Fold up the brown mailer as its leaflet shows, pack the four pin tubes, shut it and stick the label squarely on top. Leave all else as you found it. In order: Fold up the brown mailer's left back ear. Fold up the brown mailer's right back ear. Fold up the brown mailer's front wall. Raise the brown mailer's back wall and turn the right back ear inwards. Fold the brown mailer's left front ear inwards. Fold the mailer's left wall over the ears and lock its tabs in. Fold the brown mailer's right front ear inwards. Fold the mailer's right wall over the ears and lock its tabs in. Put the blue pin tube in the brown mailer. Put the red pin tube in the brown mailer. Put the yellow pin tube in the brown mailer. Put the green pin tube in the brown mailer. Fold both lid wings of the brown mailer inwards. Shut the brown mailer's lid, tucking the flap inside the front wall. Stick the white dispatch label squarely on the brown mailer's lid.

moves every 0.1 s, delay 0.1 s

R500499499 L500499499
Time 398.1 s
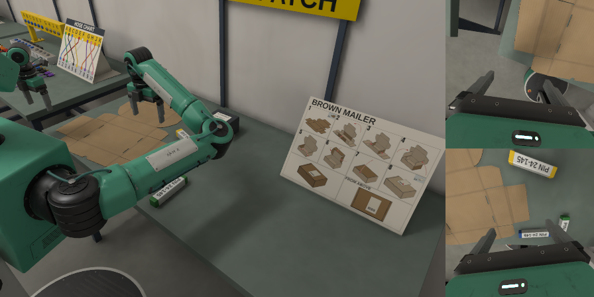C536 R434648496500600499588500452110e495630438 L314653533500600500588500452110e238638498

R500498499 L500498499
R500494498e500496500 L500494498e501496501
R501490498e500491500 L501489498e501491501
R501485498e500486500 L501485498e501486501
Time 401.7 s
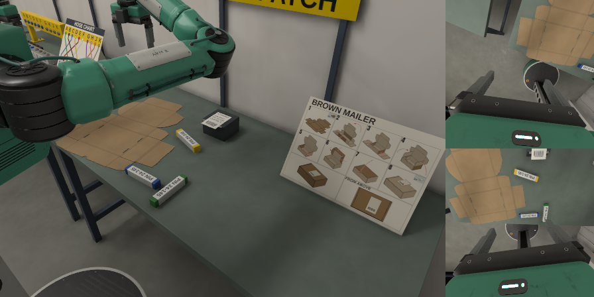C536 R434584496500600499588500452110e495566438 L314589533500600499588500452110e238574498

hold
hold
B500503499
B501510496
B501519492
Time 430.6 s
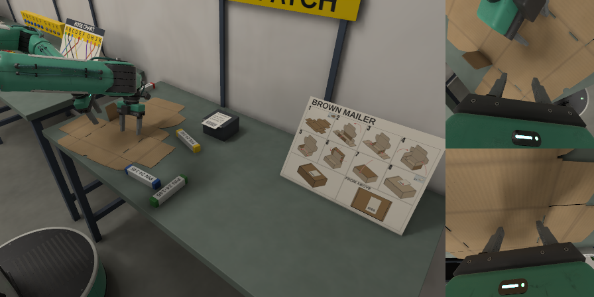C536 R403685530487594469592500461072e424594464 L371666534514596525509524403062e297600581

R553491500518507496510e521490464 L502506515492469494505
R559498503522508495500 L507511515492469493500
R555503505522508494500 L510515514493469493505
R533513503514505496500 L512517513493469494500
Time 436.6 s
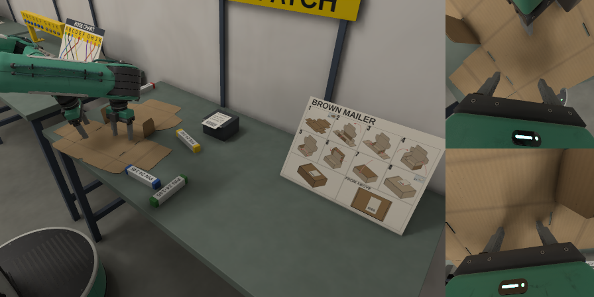C536 R394689524494599487590500457071e430592455 L359676523513598517519514403084e288611580

R500508500 L483499473505532506500
L484500474504531507503e521489495
L485500475504531507500
L485501477504529506500
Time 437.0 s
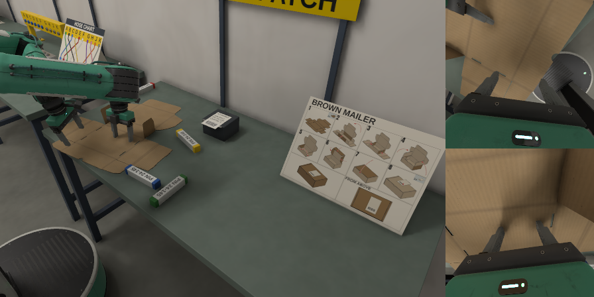C536 R394690524494599487590500457071e429594455 L352676511512598518470521407090e295607579

L490500485502518503500
L496500495501506501500
L499500500
hold
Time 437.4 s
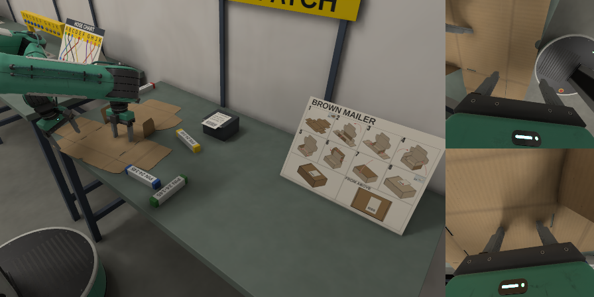C536 R394690524494599487591500457071e429594455 L348676506512598519449522416090e301605577

L500502501
L499516505501499499500
L498529509503498498500
L498531508505498497500
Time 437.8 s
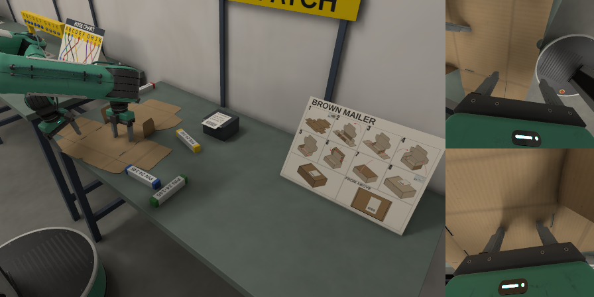C536 R394690524494599487591500457071e429594455 L348681508512597520451523416090e300606576

L500525506506499496500e502510493
L504513508507500495500
L507501511508500495500
L505493509507500496500
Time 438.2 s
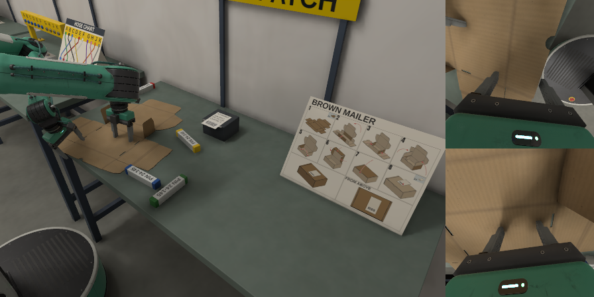C536 R394690524494599487591500457071e429594455 L349689511518594530453534419090e300611574

L502489505506500497500
L502486504504500497500
L502484504503500498494
L503481505
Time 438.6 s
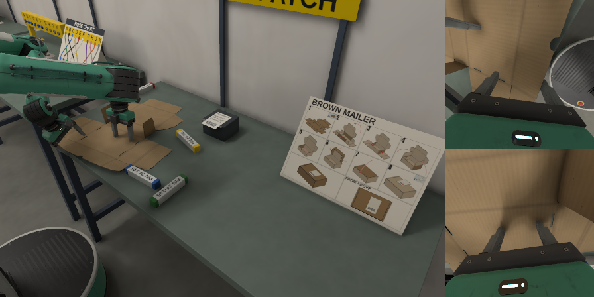C536 R394690525494599488590500457071e429594455 L350685513521591536455542422091e302609574

R499508497 L505480507501499499482
L506481508499499500500
L506485510497500502478e497484510
L508489513496500502500
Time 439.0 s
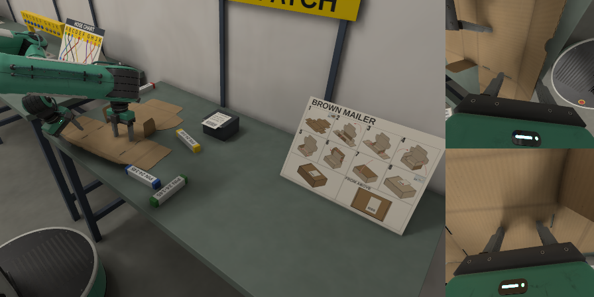C536 R395690525494599488590500457071e429594455 L352677515521591536454541421059e302605576

L510493518498499501487
L514498524504499497500
L516503528510500494500
L515509526509500495500
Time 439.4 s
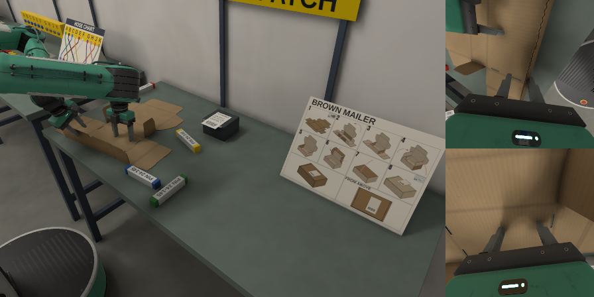C536 R395690525494599488590500457071e429594455 L356675523522590537455543422036e300600580

L512512521
L507509513502500499500
L502500504500500500500e501496501
L500477491493499504500e501485506
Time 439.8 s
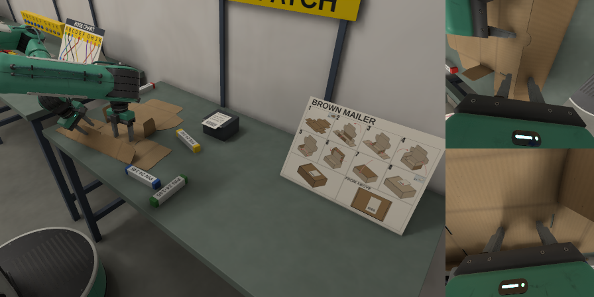C536 R395691525494599488590500457071e429594455 L360679530525587542456549425036e299600580

R499505496 L500459484486497508506e498480510
R499495496 L502467492486488504500e493490508
R501480497500500500489 L505486505489476497507e488504505
R506457502503503498500e511474493 L506496510491470494500
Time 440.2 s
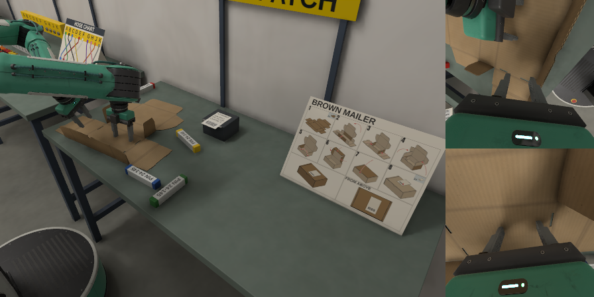C536 R395689525494599487590500457070e429594455 L361667527516594529465533412049e298595583

R512443505504506498491e513467490 L506497511493469494507
R527450508503506499500e510473491 L507499510493469494500
R543465512501504499494 L508501510493469494506
R554481516499502500500 L509504512493470494500
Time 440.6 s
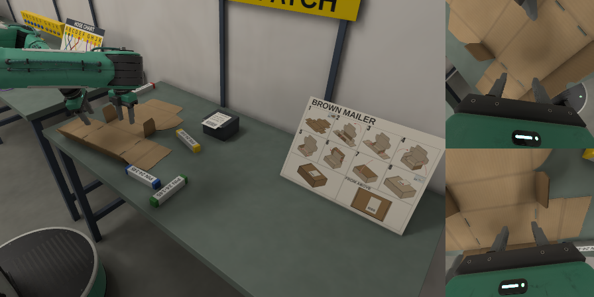C536 R404669528496600493587500451045e434582450 L364666532513596525512523403062e293600583

R555493517498501501493 L511506512493470494505
R534510511 L513510510492470493500
R510524504500500500492e494512510 L515513509493469493505e496518492
R498530500 L516516509493469494500e498517491
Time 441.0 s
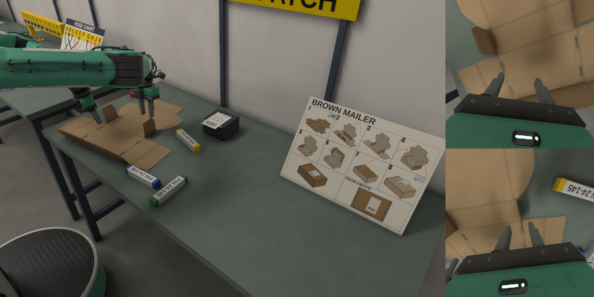C536 R422669534494599491586500449030e434581451 L370670537511597519556510418072e289608581

R497528499 L517519508493472494500e499519489
R498517500 L512529505496483496500e499519489
R499506500 L507536502e500517489
L503531500e501512491
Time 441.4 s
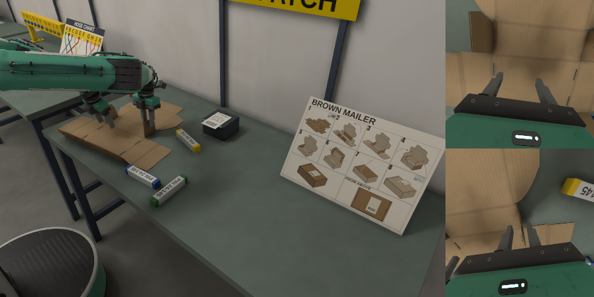C536 R422679534495599491586500449030e432586454 L376681540512598516580500440072e289616577

L500522499
L499516499
L499512500
L499511500
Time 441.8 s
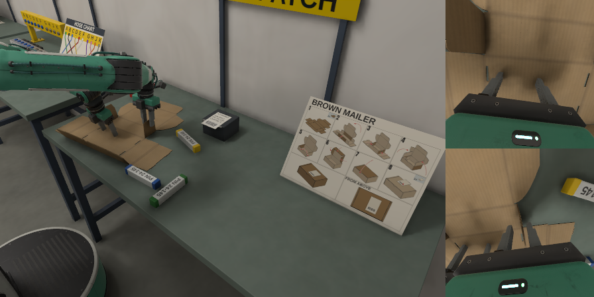C536 R421678534495599491586500449030e432586454 L376689540512598517580501440072e289620574

hold
L499510500499500499500
hold
hold
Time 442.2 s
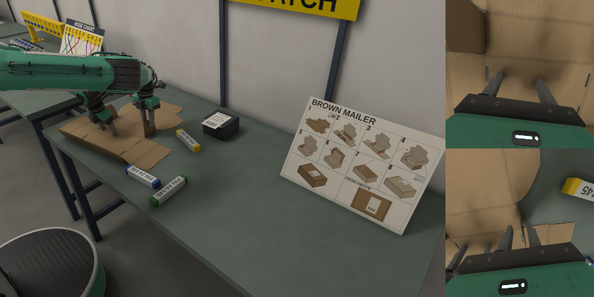C536 R421679534495599491586500449030e432586454 L376689540512598517580501440072e289620574

hold
hold
R500499501
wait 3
R500500500500500500497
hold
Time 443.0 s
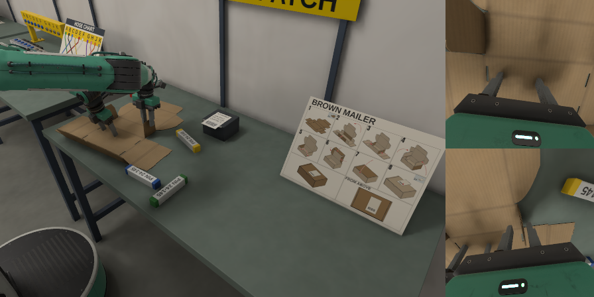C536 R421678534495599491586500449030e432586454 L376689540512598517580501440072e289620574

hold
R499499500500500500497
hold
R500499500500500500497
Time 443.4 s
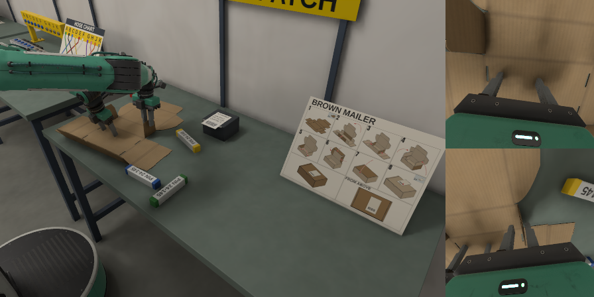C536 R421679534495599491586500449024e432586454 L376689540512598517580501440072e289620574

hold
R500500500500500500497
hold
R500500500500500500497
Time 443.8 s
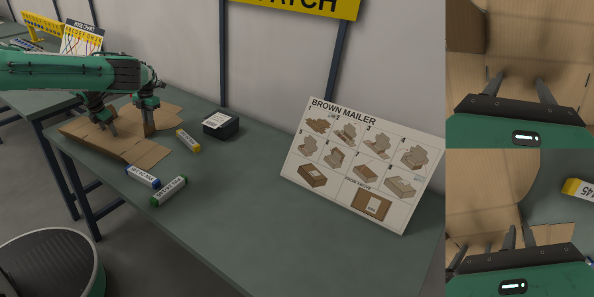C536 R421678534495599491586500449018e432586454 L376689540512598517580501440072e289620574

hold
R500500500500500500497
hold
R499499500500500500497
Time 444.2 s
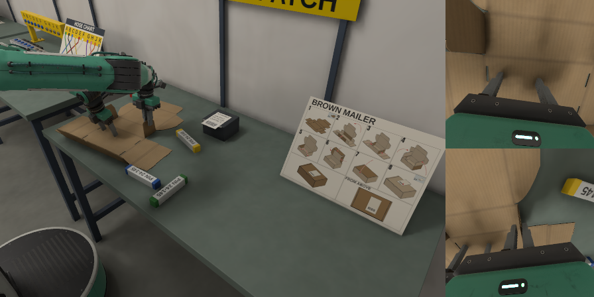C536 R421679534495599491586500449012e432586454 L376689540512598517580501440072e289620574

hold
R500499500500500500497
hold
hold
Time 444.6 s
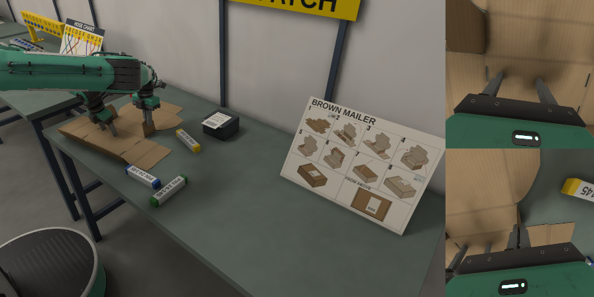C536 R421678534495599491586500449003e432586454 L376689540512598517580501440072e289620574

R496497494498500501500
R491493484495501503500
R486492476493502505500
R483495471492501505500
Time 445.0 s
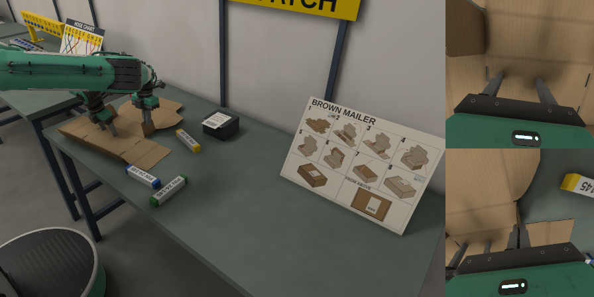C536 R420677532493599489585500448003e432586453 L376689540512598517580501440072e289620574

R481501471493499505500
R481507472494499504500
R481515474495499504500e501506493
R483523475
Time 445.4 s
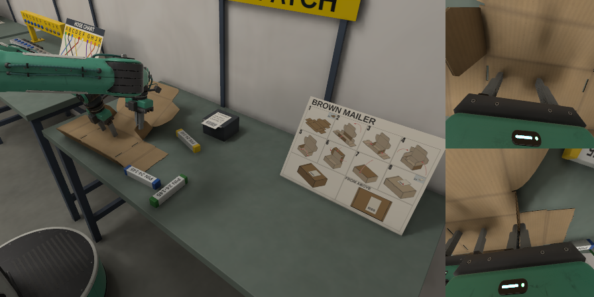C536 R414676521488598482584500446004e435586447 L376689540512598517580501440073e289620574

R487524480
R493518489497499501507
hold
hold
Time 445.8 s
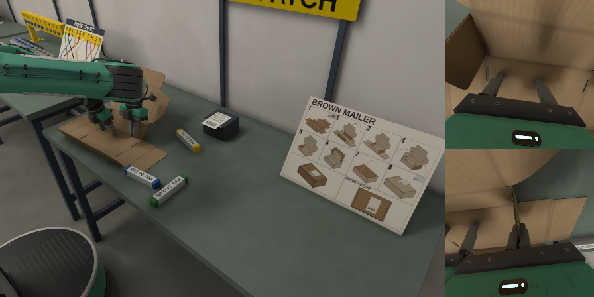C536 R409681514486597480584501446004e435588444 L376689540512598517580501440073e289620573

R500506498499498499500
hold
hold
hold
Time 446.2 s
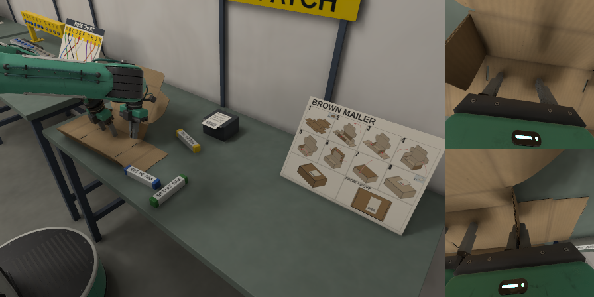C536 R409682514486597479585501447004e435588444 L376689540512598517580501440073e289620573

R499509497505499495505
R498514496512499491500
R498516495515499490500
R498517496514499490500
